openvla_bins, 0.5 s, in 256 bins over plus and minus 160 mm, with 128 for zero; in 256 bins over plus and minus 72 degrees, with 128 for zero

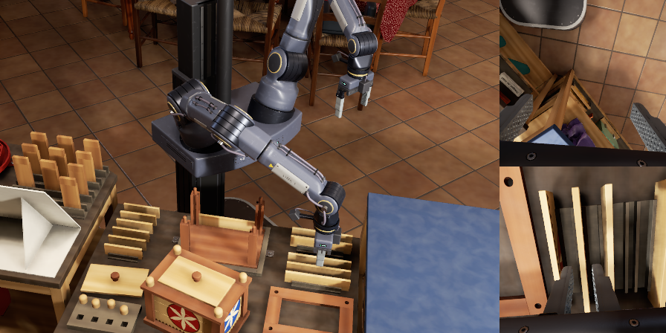R 198 257 1745, -4 78 62, 16 -61 78, 21. L 327 -190 1994, -5 79 62, 77 -36 52, 110. Base. Camera 1350, 4 -79 -62

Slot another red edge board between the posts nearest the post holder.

127 153 148 128 128 128 48 128 128 128 128 128 128 255 128 128 128
